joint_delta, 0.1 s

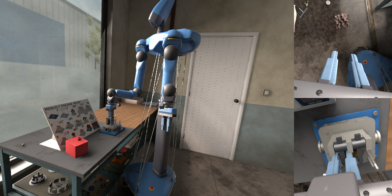R joints -17 -1 100 1 -99 67, 413 -114 123, -1 1 -100, -77 -63 0, 14. L joints 51 -8 125 -1 -107 144, 286 471 226, 10 14 -98, 26 -96 -11, 24. Torso joints 834. Base. Camera 811 1035 527, -55 -82 -17, -84 54 8

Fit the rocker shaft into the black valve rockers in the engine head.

R501501522500477499509
